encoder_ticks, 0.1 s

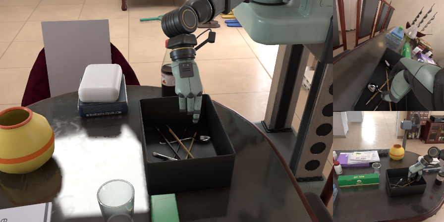R joints -47 84 95 52 30 -62 -50, 392 504 100, -8 -3 -100, 2 100 -3, 24, tips 15 20 125, 15 74 125, 6 43 74, -10 40 66. Torso joints 617. Camera 525 1231 613, -7 -82 -57, -100 9 0
1514,2999,95,52,2385,1348,1483,24,15,20,125,15,74,125,6,43,74,-10,40,66,617

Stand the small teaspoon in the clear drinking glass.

1493,2950,92,50,2394,1398,1470,24,15,20,125,15,74,125,6,43,75,-10,40,67,617
